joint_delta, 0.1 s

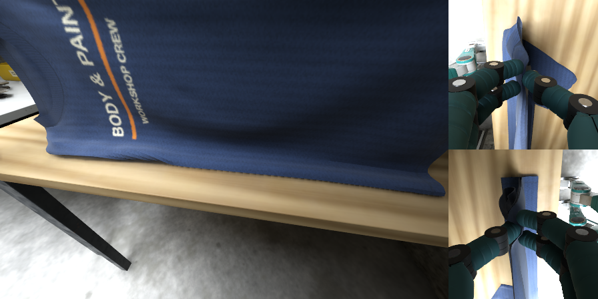R joints 110 91 -68 121 114 -98 -119, 387 -277 253, -2 0 -100, -100 7 2, 0, tips 0 -11 145, 12 2 145, -12 2 147. L joints 94 92 -54 105 -73 104 35, 438 357 256, -3 -1 -100, 100 -7 -3, 0, tips 0 8 146, 12 -8 147, -12 -9 147. Torso joints 435. Base. Head 5 38. Camera 189 7 185, 79 7 -61, 9 -100 0

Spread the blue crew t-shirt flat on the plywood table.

R489488495480494504488500t500523487i500485491m500481490 L497482494483488502495500t500473484i500521489m500519490 E499500
